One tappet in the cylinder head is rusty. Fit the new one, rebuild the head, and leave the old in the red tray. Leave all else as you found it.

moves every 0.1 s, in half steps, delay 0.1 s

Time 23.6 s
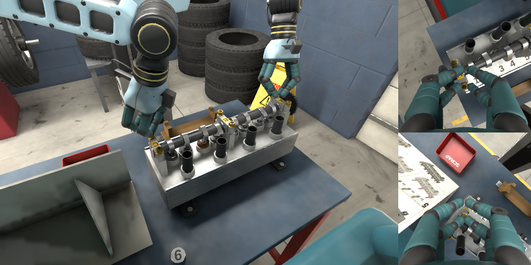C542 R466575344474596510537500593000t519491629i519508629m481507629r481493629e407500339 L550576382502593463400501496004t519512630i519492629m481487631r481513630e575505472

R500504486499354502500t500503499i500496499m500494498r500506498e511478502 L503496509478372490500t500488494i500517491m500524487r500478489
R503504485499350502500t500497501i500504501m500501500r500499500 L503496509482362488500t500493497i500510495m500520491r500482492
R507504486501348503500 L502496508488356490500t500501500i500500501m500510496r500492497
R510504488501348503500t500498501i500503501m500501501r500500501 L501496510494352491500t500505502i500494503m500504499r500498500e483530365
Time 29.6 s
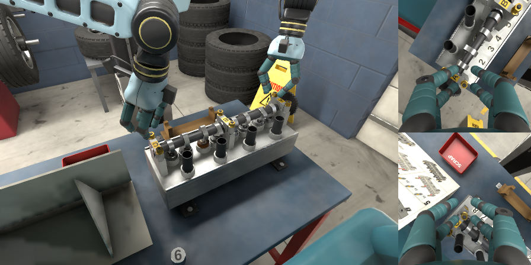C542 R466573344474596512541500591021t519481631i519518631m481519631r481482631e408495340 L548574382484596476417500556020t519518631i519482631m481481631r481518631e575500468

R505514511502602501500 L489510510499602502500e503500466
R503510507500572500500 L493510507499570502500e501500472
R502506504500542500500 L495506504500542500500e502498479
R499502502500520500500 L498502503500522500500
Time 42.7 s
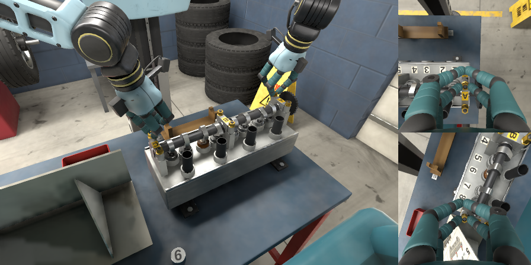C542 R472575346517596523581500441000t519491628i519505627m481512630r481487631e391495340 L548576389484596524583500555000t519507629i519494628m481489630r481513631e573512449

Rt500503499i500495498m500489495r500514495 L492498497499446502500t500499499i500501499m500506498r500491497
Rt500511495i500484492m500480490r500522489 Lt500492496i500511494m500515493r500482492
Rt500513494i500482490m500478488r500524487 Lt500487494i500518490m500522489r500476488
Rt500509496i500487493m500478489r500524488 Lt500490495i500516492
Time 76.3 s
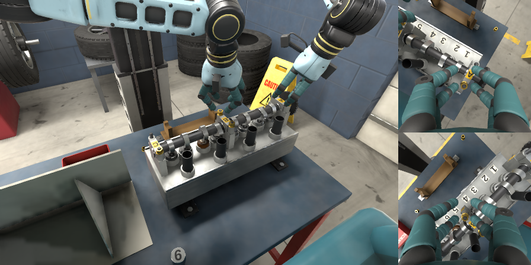C542 R511574368509596528595500469020t519482631i519518631m481519631r481481631e430507345 L553574377469593519554500584022t519519631i519481631m481481631r481519631e571508440

R507494490501634498500 L508492503523634513500
R505496489501638498500 L507494500522640507500
R503496488501640498500e497462498 L507494500516642501500
R500498488501642498500e514466504 L507496500508642498500
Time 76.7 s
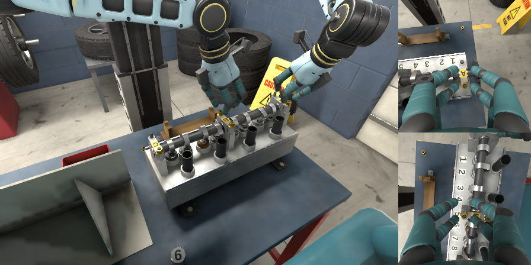C542 R513573366525596514549500413021t519481631i519518631m481519631r481481631e426504343 L555573377487588547597501526021t519518631i519482631m481482631r481518631e565507427

R499498487500642500500 L507496500502642497500
R496498488498642499500 L508498498499642497500
R493498488498642499500 L508498496497642501500
R489500488498642499500 L506498494496642507500
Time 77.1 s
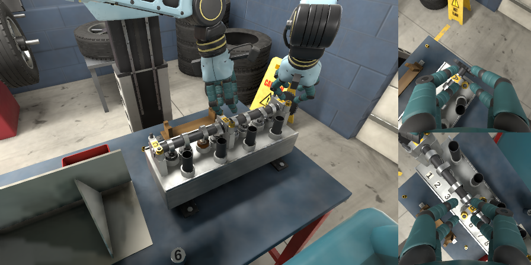C542 R513573363527596492472500404021t519481631i519518631m481519631r481481631e429499344 L558572377526586544586500449020t519518631i519482631m481482631r481518631e564503424

R486500488498644499500 L506498494493642514500
R484500492498644499500 L504500493494640520500
R483498496497644501500 L502500489496640524500
R483498501499642502500 L500502488501640524500
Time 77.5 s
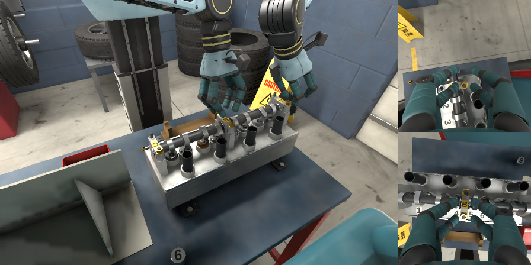C542 R511573360514596475411501454021t519481631i519518631m481519631r481481631e435499348 L560573375543590511522501403020t519518631i519482631m481482631r481518631e569500434

R482498502499642502500 L497500486506642523500
R480498506500642500500 L494500487508642520500
R481500507499642502500 L489498488507642512500
R483500511500640500500e526518522 L488498490503640507500e508496553
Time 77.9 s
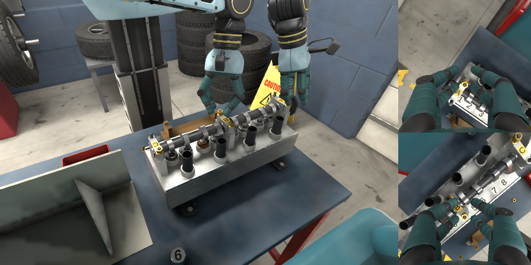C542 R509573360491596473405500532021t519481631i519518631m481519631r481481631e443502352 L560573372527595484446501416020t519518631i519482631m481482631r481518631e574499448

R486500515499640502500 L484498492501640503500e506498545
R487498516499640502500 L483498496499640502500e502498533
R492498516499642502500 L482498498499642502500
R495500516500642500500 L483500501499642502500
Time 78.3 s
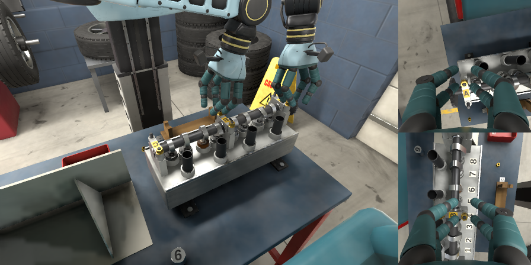C542 R506573362474596488457500590021t519481631i519518631m481519631r481481631e446505355 L557573370506596472402500480020t519518631i519482631m481482631r481518631e575498456

R498504518500642500500 L483502503499642502500
R499508516500634500500 L484506506499634502500
R501512513500620500500 L486510510499620502500
R501512510500596500500 L487512508497596501500
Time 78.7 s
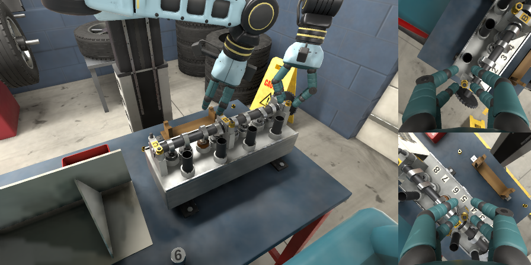C542 R506573365473596510534500594021t519481631i519518631m481519631r481481631e445508355 L554574371484596477417500556020t519518631i519482631m481482631r481518631e575500456

R500510507500564500500 L491510506500566500500
R499506504500536500500 L495504504500538500500
L498502503500518500500
R497500501500506500500
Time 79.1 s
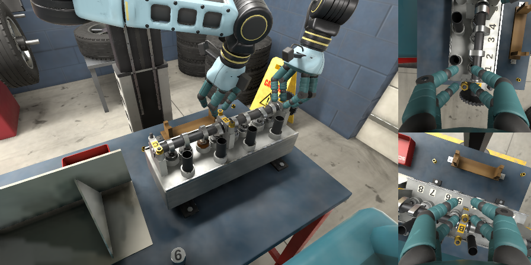C542 R507575367479596520571500571021t519481631i519518631m481519631r481481631e442510353 L553576372475596485449500586020t519518631i519482631m481482631r481518631e575501453

R496498502
L497498501
hold
R497498501500502500500t500505500i500496500m500496500r500505500 Lt500496500i500504500m500505500r500495500
R497498501500506500500m500495500 Lt500495500
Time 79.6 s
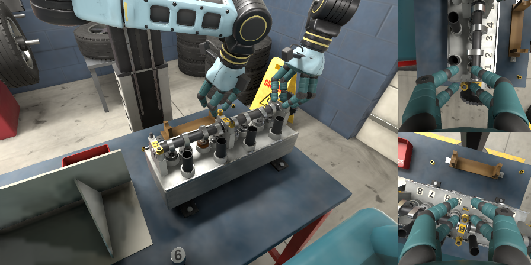C542 R507575367480596521573500569021t519481631i519518631m481519631r481481631e442510353 L553576372474596486452500588020t519518631i519482631m481482631r481518631e575501453

R499498502500512500500t500505500i500495500r500505500 L496498502500502500500t500495500i500504500m500505500r500495500
Rt500505500i500495500m500495500r500505500 Lt500495500i500504500m500505500r500495500
Ri500495500m500495500r500504500 Lt500496500i500504500
Rt500501499i500498499m500497499r500503499 Lt500499500i500502500m500503499r500497499
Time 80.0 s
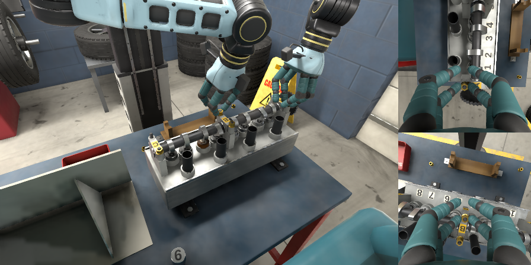C542 R507575367480596522576501565010t519487631i519513631m481515631r481487631e442510353 L553576372474596486452500588010t519513631i519486631m481486631r481513631e575501453

Rt500504497i500492496m500490495r500510495 Lt500496498i500508497m500510496r500490496
R496500502501498498500t500509496i500486493m500483492r500517492 L497498501500496500500t500492495i500514493m500517492r500483492
R496500502501494498500t500511495i500483491m500479489r500521489 L497498501500494500500t500490495i500515492m500519491r500481491e501494496
R496500499500484500500t500509496i500486492m500478489r500521489 L498498499500484500500i500512493m500520490r500481490
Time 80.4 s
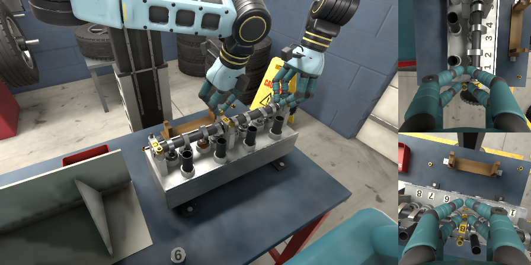C542 R507575367481596522576500565000t519492629i519506628m481513631r481489631e442510353 L553576372474596486452500588000t519508629i519493629m481487631r481512631e575501453

R494500498500468500500t500503498i500494497m500486494r500514493 L501498498498468499500t500499500i500503499m500512495r500488495
R492500495500434500500t500496501i500504501m500496498r500504498 L503498495499434497500t500504502i500495502m500504498r500496498
R491500492500400500500t500495502i500506502m500498499r500503499 L507498493501400498500i500494502
R492498487498376499500m500497499r500503499 L510498492500374500500i500496501
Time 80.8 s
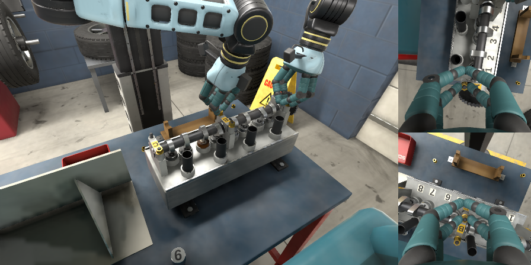C542 R507575367478596519564500576000t519492629i519505628m481513630r481488630e443510353 L553576372477596482438500579000t519508629i519494628m481487631r481512631e575500454

R493498486500364500500t500503499i500496499m500489496r500511496 L512498496499362502500t500496498i500505498m500512495r500488495e499488509
R497498486500360500500t500510495i500486493m500481491r500519491 L513498499497358501500t500490495i500515493m500520490r500479490e499490497
R498498484499358502500t500512494i500482491m500478489r500523488 L512496500498358499500t500488494i500518491m500523488r500476488
R502498487498358499500t500507496i500489494m500481491r500519490 L512496503498358499500t500493497i500512494m500520490r500479490
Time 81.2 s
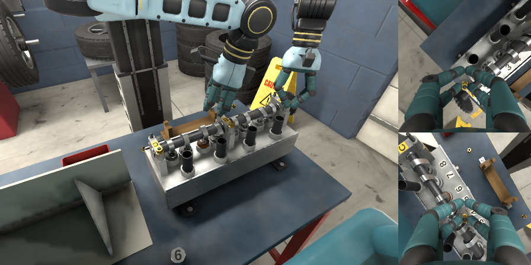C542 R506575364471596500498499600000t519493629i519505628m481513630r481489630e447508356 L556576370495596472402500517000t519507628i519494628m481488630r481512631e575499457

R505500489498358499500t500499500i500499500m500491497r500510496 L513496506498358499500t500501500i500501499m500510496r500489495
R507500490500358500500t500495502i500507502m500498499r500502499 L511496509495356497500t500505502i500494502m500503499r500496499
R510500492499358502500 L507496512493356493500i500494502e489500440
R511498495499358502500t500499501i500503501m500495498r500506498 L503496514492356487500t500501500i500498500m500507497r500492497e486502431
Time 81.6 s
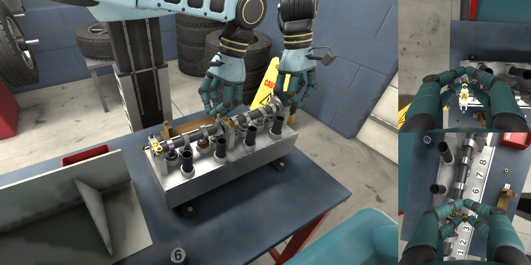C542 R507575361481596479426500568000t519491629i519506628m481513630r481488631e445504354 L559576371517596476419500441000t519508629i519494628m481488631r481513631e575499452

R513498499500358500500t500507497i500491496m500486494r500516493 L499496516492356480500t500493497i500509496m500516493r500483493e478502416
R512498500500358500500t500512494i500482491m500478489r500523488 L496496514495356475500t500488494i500518491m500523488r500476487e470508406
R512500503500358500500 L493494514499356473500i500515492e463512399
R510500507500358500500t500506498i500490495m500482492r500519491 L490494512505358474500t500497498i500505497m500515493r500484492
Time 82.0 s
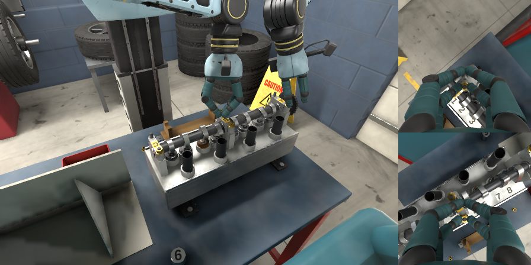C542 R510575360502596471400500494000t519493628i519505627m481511630r481488630e440500351 L560576374538593495487501401000t519507628i519495627m481488631r481512631e572499441

R511500509500358500500t500499501i500500499m500492497r500510496 L488494511508358477500t500504502i500495502m500506498r500494498
R508500513501358498500t500494502i500507502m500499500r500503499 L487496508508358484500t500505503i500493503m500504499r500496499
R505502515501358498500 L487496508507356493500t500504502i500494502
R502500516501358498500t500498500i500502501m500496498r500507497 L486498507504356498500t500497499i500504498m500513495r500489495
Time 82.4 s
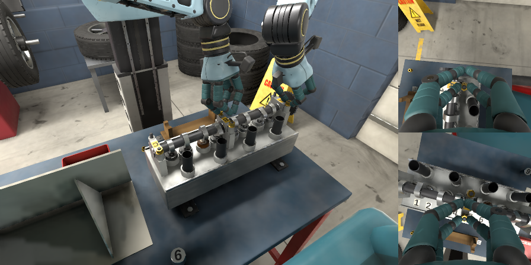C542 R513575361521596481435499424000t519491629i519506627m481511630r481487631e433499346 L559575376539587531562500422001t519510629i519492628m481487631r481512631e566503427

R499500516501358498500t500503499i500497499m500493497r500509496 L487498506502358501500t500490495i500514493m500521490r500480490
R496500517501360498500t500505499i500495499m500491497r500511496 L485500505496358499500t500488494i500518491m500524488r500477488
R493500517503360499500t500504499i500494498m500490497r500512496 L486500503491358499500i500513493m500523488r500477488
R490500515503358499500t500503499i500494498m500489496r500513495 L484500502484358495500t500497499i500505498m500516493r500484493
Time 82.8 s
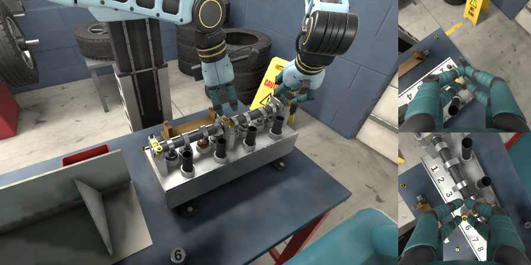C542 R514575364528596502510499400000t519491629i519507628m481512630r481488630e427500344 L557575378504586550600500491000t519507628i519495627m481488631r481512631e563508424

R488500514503358499500t500504499i500494498m500488495r500514495 L486500500479358491500t500504502i500495502m500505498r500494498
R485502512503358499500t500499501i500502501m500495498r500506498 L485500497480358487500t500506502i500493503m500503499r500496499e543494588
R485502509503364499500t500497501i500505502m500498499r500503499 L486500496482362483500
R487500506503398499500 L489500495489398488500t500497498i500503498m500512495r500488495
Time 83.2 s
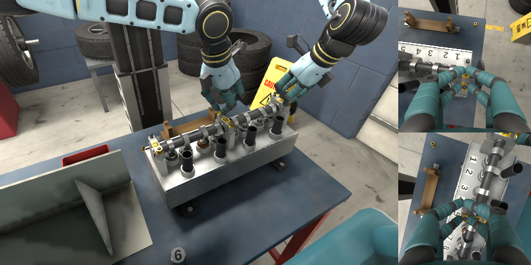C542 R512575367518596522578500437000t519492629i519506628m481512630r481488631e428505344 L554575377474591531576499565001t519510629i519492628m481487631r481513631e569509435

Rt500503498i500496498m500490496r500511495 L492498497493440493500t500490495i500514493m500520490r500479490
R493500503502476501500t500508496i500488494m500483493r500517492 L494498498497476498500t500487494i500518490m500524487r500477487
Rt500509496i500487493m500483492r500518491 L496498499t500491496i500513493m500523488r500477488
Rt500505498i500492496m500486494r500515493 Lt500497499i500505498m500516493r500485493
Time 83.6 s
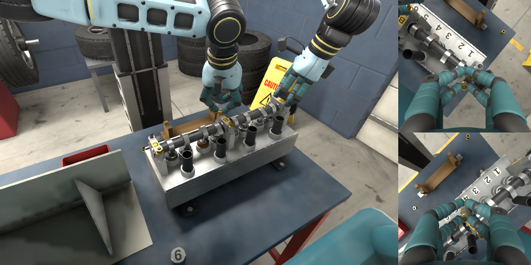C542 R511575368507596528597500477000t519493628i519506628m481512630r481489630e432507346 L553575376469594514540500592000t519507627i519495627m481488631r481512631e573508443

Rt500497502i500503502m500496499r500505499 Lt500504502i500495502m500506498r500494498
Rt500495502i500506502m500499500r500502499 Lt500506503i500493503m500504499r500496499
Rr500502499 Lt500505502m500504499r500496499
Rt500495501i500506502m500501500r500499500 Lt500505501i500493502m500501499r500499499
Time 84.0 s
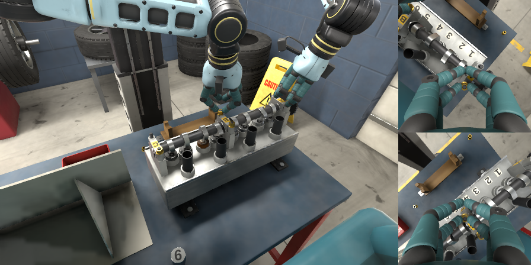C542 R511575368506596528598500479000t519491629i519507628m481512630r481488630e432507346 L553575376469594513539500592001t519510629i519492628m481487631r481513631e573508444

Rt500493501i500508502m500504500r500496500 L496498502500502500500t500506501i500492502m500497500r500503500
R497500501500504500500i500508502m500505501r500494501 Lt500507501i500492502m500495500r500505500
Rt500496501m500505501r500494501 L497498501500504500500t500505501m500495500r500505500
R497496501500506500500m500503501r500496501 L499494502500504500500
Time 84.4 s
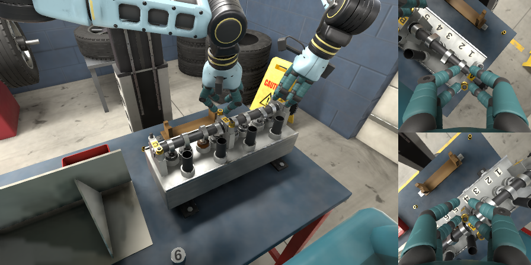C542 R511575368506596528598500478015t519484631i519515631m481516630r481485631e432507346 L553575376469594513540500592017t519517631i519484631m481485631r481515631e573508444

R499492502500514500500r500498500 L499492502501512503500i500499500
R500488500500530500500 L499488504502530504500t500499500
R504486498500556500500 L501486506506556509500i500501500
R506488494500588500500 L506486506511588512500
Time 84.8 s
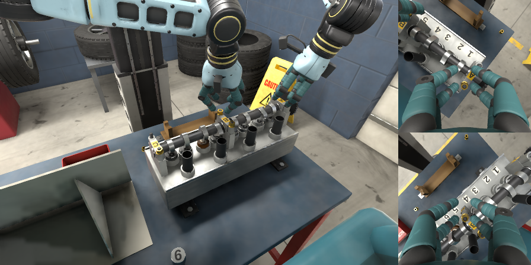C542 R511574368508596528596500471020t519482631i519518631m481518631r481481631e431507346 L553574376469594516546500589022t519519631i519481631m481481631r481519631e572508443

R507492493501616498500e473474487 L507488504517616514500
R507494490501632498500e474464488 L508492503520632513500
R505496489501638498500e486464493 L506494502522638510500
R503498488501640498500 L506496502518640502500e461486431
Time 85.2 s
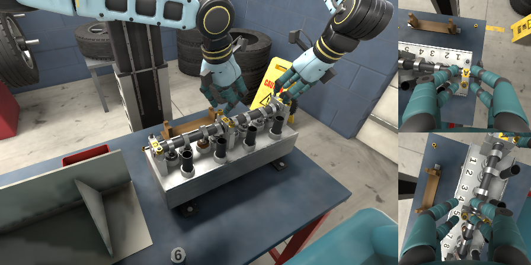C542 R513573366522596518565500424020t519482631i519518631m481519631r481481631e427503344 L555573377478590538586500550020t519518631i519482631m481481631r481519631e568507431

R500496488501642498500 L509496501511642498500e473468454
R499498487500642500500 L507498500505644496500e486462474
R494498487498642499500 L508498498501642498500
R492498487498642499500 L507498497500642500500
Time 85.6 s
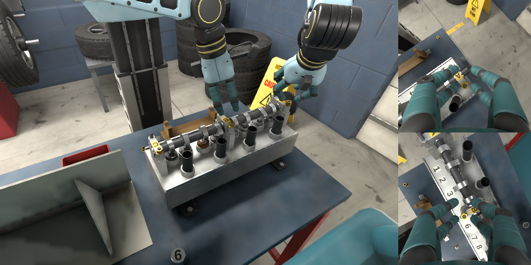C542 R514573364529596501501500400020t519482631i519518631m481519631r481481631e428497344 L557572377508586550599500484020t519518631i519482631m481481631r481519631e563504423

R489498488498642499500 L508498496497642505500
R488498490498644499500 L506500494493642510500
R486498493498644499500 L504500493493640517500
R483500496498642499500 L503500492496640524500
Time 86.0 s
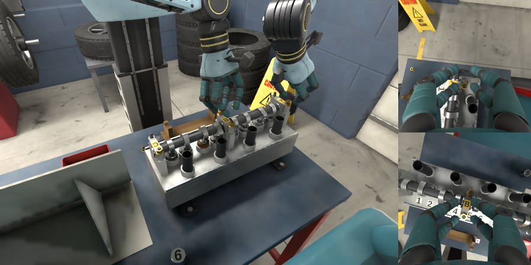C542 R512573361520596480429500429020t519482631i519518631m481519631r481481631e434496347 L559572376540587528556500417019t519518631i519482631m481481631r481519631e567499429

R483500501499642502500 L500500488500640526500
R482500502499642502500 L499500487504642527500
R482498505499642502500 L495500485507642522500
R483498508500642500500 L492500487507642514500
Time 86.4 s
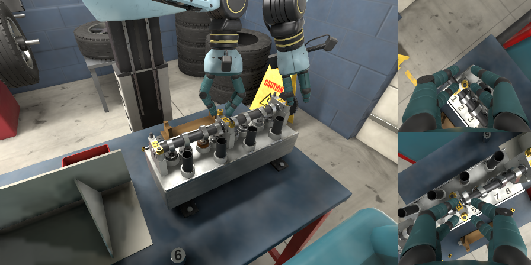C542 R509573360497596472401500512020t519482631i519518631m481519631r481481631e442498352 L560573373534594491470501404019t519518631i519482631m481481631r481519631e573497444

R482500510500642500500 L488500490503640507500
R484500513500642500500 L484498492501640503500
R487500516499640502500 L484498495499640502500e504500538
R491498518499640502500 L484498499499640502500e502500525
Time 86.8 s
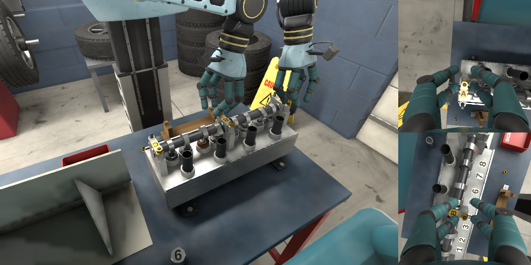C542 R507573361477596483440500580020t519482631i519518631m481519631r481481631e446502355 L558573371513596475411501455019t519518631i519482631m481481631r481519631e575498454

R493500517499640502500e507512504 L483500501499642502500e501500513
R496504517500642500500e494518494 L483502503499642502500
R500508514500636500500 L484506506500636500500
R501510513500622500500 L486510507499622502500
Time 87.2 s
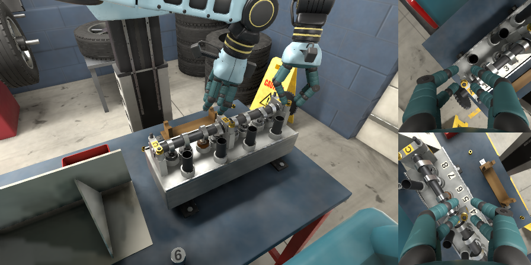C542 R506573365471596504515500599020t519482631i519518631m481519631r481481631e447505356 L555574371491596473405500532019t519518631i519482631m481481631r481519631e575498457

R502512508500598500500 L488510507499600502500
R502510508500568500500 L491510506499568502500
R499506504500540500500 L495504504498540499500
L495502504
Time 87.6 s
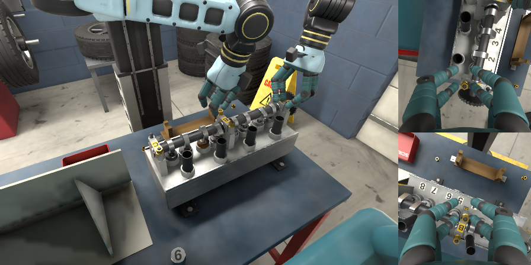C542 R507575367478596519568501573020t519482631i519518631m481519631r481481631e443507353 L553575372476596483440500580019t519518631i519482631m481481631r481519631e575500454

L496500502500508500500
R497498501501502498500
R497498501
L497498501
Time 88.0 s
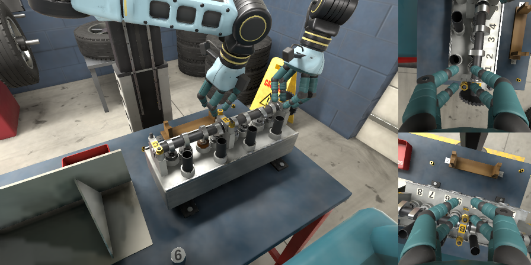C542 R507575367480596521574500567020t519482631i519518631m481519631r481481631e442508353 L553576372475596485447500585019t519518631i519482631m481481631r481519631e575501454

Rt500504500i500496500m500496500r500503500 Lt500496500i500504500m500504500r500496500
Rt500505500i500495500m500494500r500505500 Lt500495500i500506500m500505500r500495500
Rt500505500i500495500 L497498501500498500500t500495500m500505500r500495500
Rt500505500i500495500m500494500r500505500 L497498501500496500500t500495500i500505500m500505500r500495500
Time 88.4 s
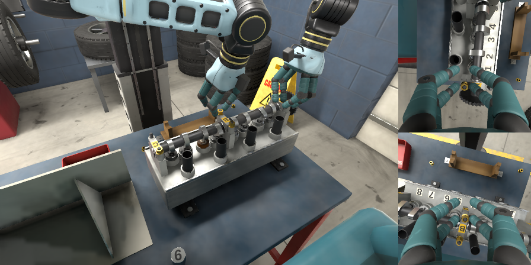C542 R507575367481596522574500567017t519484631i519517631m481517631r481482631e442508352 L553576372475596485447500585016t519516631i519484631m481483631r481517631e575501454

Ri500496500m500499500r500505500 Lt500499499i500502499m500502499r500498499
Rt500503498i500495498m500494497r500504498 Lt500495498i500509497m500508497r500491497
Rt500506497i500489495m500487494r500511495 Lt500491496i500516493m500516493r500484493
R497500501500498500500t500500501i500499500m500496499r500503500 L497498501498496499500t500486493i500521488m500523488r500477488
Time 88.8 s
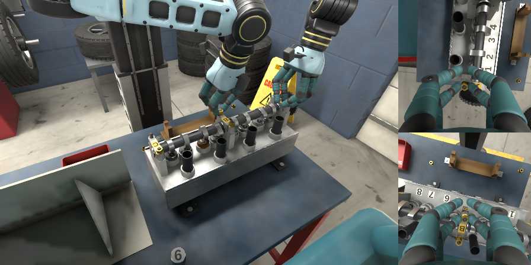C542 R507575367480596522574500567005t519490631i519511631m481514632r481487631e442508352 L553576372475596484446500584005t519511630i519490630m481487631r481513631e575501454

R497500501500494500500t500498502m500496500 L497498501498494499500i500516490
R496498499500484500500m500495500r500503500 L498498499500484500500t500495497i500509495m500515493r500485493
R494498498500470500500t500499500i500502501r500504500 L498498499501472498500t500502501i500498500m500505498r500495498
R492500495500438500500m500494498r500505499 L502498497501440498500t500504502i500496502m500503499r500497499e499490509
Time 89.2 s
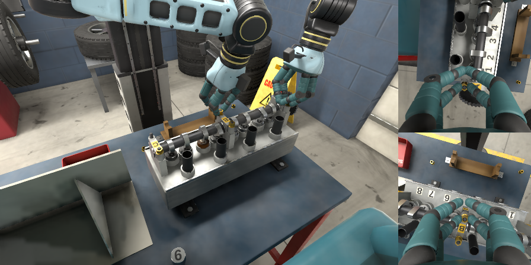C542 R507575367480596521572500570003t519490631i519509630m481513632r481487632e443508353 L553576372476595483443500582000t519507628i519496628m481488630r481512630e575501454

R491500492500404500500m500493498r500506499 L506498494501404498500t500503501i500496501
R490500489500380500500 L509498494500378500500t500501500i500499500m500505498r500494498
R493500486500366500500m500492497r500506498 L512498496499366502500t500493497i500509496m500515494r500485494
R495500485497362501500r500507497 L513498499497362501500t500488494i500518490m500523488r500477488
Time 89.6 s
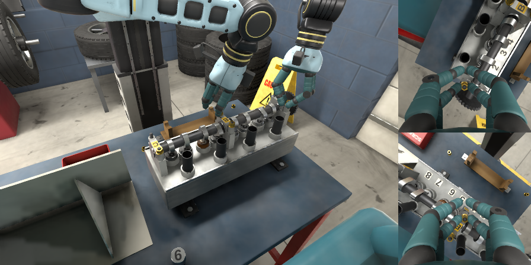C542 R506575365473596511534499594004t519490631i519510631m481513632r481488632e446507355 L554576371486596475413500549002t519510630i519492629m481487631r481513631e575499456

R498500484497360501500m500491497 L513496502498360499500t500489495
R502500487497360501500r500507497 L512496503498360499500t500495498i500508496m500515493r500484493e497492472
R506498487500360500500m500490496r500508497 L511496505498358499500t500502501i500498501m500505498r500494498e494492455
R508498488500360500500 L509496508495358497500t500504502i500495502m500502499r500497499
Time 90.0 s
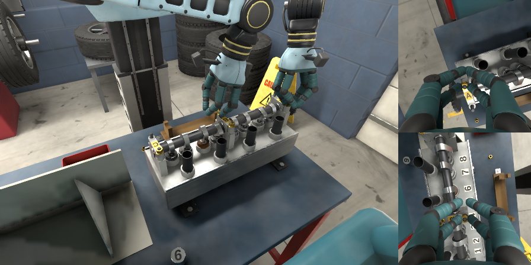C542 R506575362474596488458500591004t519490631i519510631m481513632r481488632e447504356 L557576370507596472403500474000t519507628i519496628m481489630r481512631e575499455

R508498491500360500500m500490496r500509497 L507496512493358493500t500504501
R511500495500360500500m500489496 L503496514493360486500t500501500i500499500m500505498r500494498
R513500499500360500500r500510496 L499496516492360480500t500493497i500509496m500515494r500485494
R513500502500360500500m500489495 L496496514495360475500t500487494i500518490m500523489r500477488e470508406
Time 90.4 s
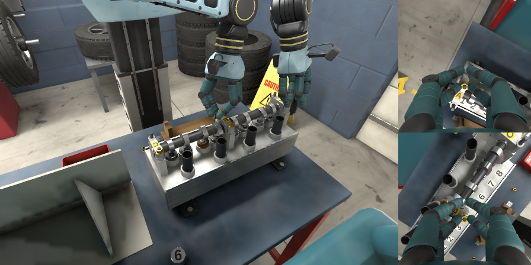C542 R509575360490596473406500534004t519490631i519510631m481512632r481487632e444500353 L560576372528595484451500413003t519511630i519492629m481487631r481513631e574499447

R512498503500360500500 L493496514499360473500r500477488e464512402
R512498508500360500500m500488495r500511495 L490494512505360474500t500495498i500508496m500515493r500484492e456514399
R511498509500360500500r500512495 L488496511510358478500t500502501i500498501m500506498r500494498
R508498513500360500500m500488495 L487496508510358485500t500504502i500495502m500503499r500497499
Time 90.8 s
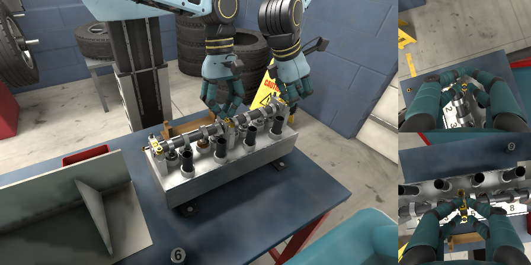C542 R512575360512596474410500457004t519490631i519510631m481512632r481487632e437497349 L560575375543590512527500404000t519507628i519496627m481488630r481512631e569500433

R507498514501360498500r500513495 L487496508507360493500t500504501
R503498517501360498500m500487494 L486498507504360498500t500501500i500499500m500506498r500495498
R501498517501358498500r500514494 L487498506501360498500t500494497i500509495m500515493r500486493
R496498517501358498500 L485498505496360499500t500487494i500518490m500524488r500478488
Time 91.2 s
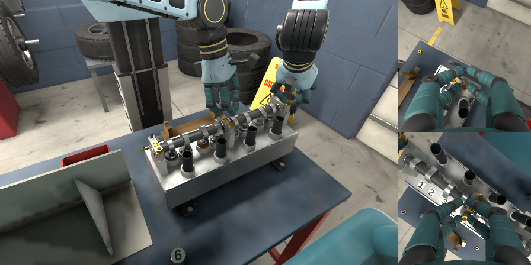C542 R514575363527596491468500405004t519490631i519510631m481512632r481487632e430498345 L558575377524586545588500452003t519511630i519492629m481486631r481512631e563505423

R493498517501360498500m500486494r500514494 L485498505491360499500
R490498515501360498500r500515494 L486498503483362496500t500495498i500508497m500516493r500484493
R487498516501360498500m500485494 L486500500481362492500t500502501i500498501m500506498r500494498
R485498512503360499500r500515493 L485500497480360487500t500504502i500494502m500502499r500497499e541498587
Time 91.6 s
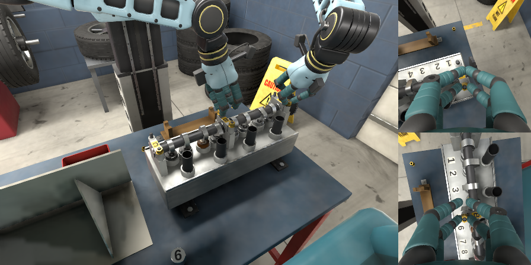C542 R514575366525596512545500411004t519490631i519510631m481512631r481488632e427502344 L555575378487588546596499529000t519507628i519496627m481488630r481512630e565508427

R483498511503362499500r500516493 L486500496482362483500i500495502m500503499e538492592
R486500507503394499500m500484493 L488498497487394487500t500501500i500499501m500505498r500494498e527488568
R489498505501436498500r500516493 L492498497493438493500t500494497i500509496m500515494r500485494e514494540
Rm500483493 Lt500487494i500518490m500523488r500477488
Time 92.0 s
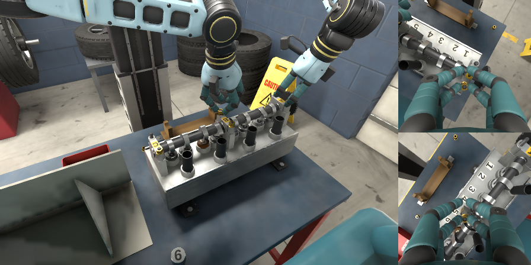C542 R511575368510596527594500465004t519490631i519510631m481512632r481488632e431506346 L553575376470594519551499586003t519511630i519491629m481487631r481513631e572507441

Rr500517492 L496498499i500517491
Rm500482492 Lt500495498i500508496m500516492r500484492
Lt500502501i500498501m500506498r500494498
Rt500492500i500509500m500490493r500509493 Lt500504502i500495502m500503499r500496499
